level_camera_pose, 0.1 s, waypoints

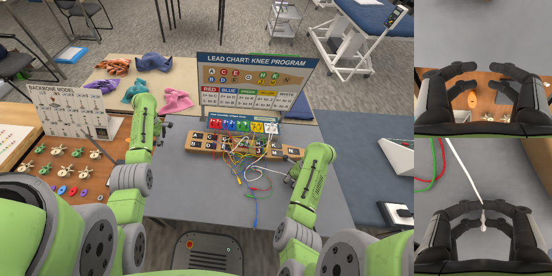R 401 767 293, -1 100 0, 66 0 75, 0, tips 19 -5 129, 18 4 130, -18 10 129, -18 -10 129. L -242 698 476, 1 100 0, -5 0 -100, 19, tips 18 17 130, 18 -18 131, -18 -18 131, -18 18 131. Base. Camera 1543, 0 82 57, 100 0 0
R600692323499600500566500575000t500500500i500500500m500500500r500500500 L440674369501600500495500400019t500500500i500500500m500500500r500500500 B500500500

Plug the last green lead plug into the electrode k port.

R612691318500600500554500584001t499516488i500475479m500474481r500526481 L440674369501600501495501400019
